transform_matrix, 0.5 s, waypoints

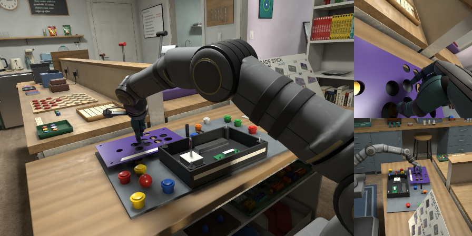R 679 74 62, 3 -3 -100, 86 -51 4, 28, tips 13 12 104, 13 67 105, 5 37 63. Base. Camera -5 317 358, 82 -47 -31, -51 -86 -6
matrix: 0.512 0.858 0.035 0.679 0.859 -0.511 -0.027 0.074 -0.006 0.044 -0.999 0.062; gripper: 0.028; thumb: 0.013 0.012 0.104; index: 0.013 0.067 0.105; middle: 0.005 0.037 0.063
base: 0.000 0.000 0.000

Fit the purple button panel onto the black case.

matrix: 0.512 0.858 0.034 0.678 0.859 -0.511 -0.027 0.075 -0.006 0.043 -0.999 0.035; gripper: 0.000; thumb: 0.014 0.024 0.104; index: 0.014 0.053 0.105; middle: 0.006 0.037 0.061
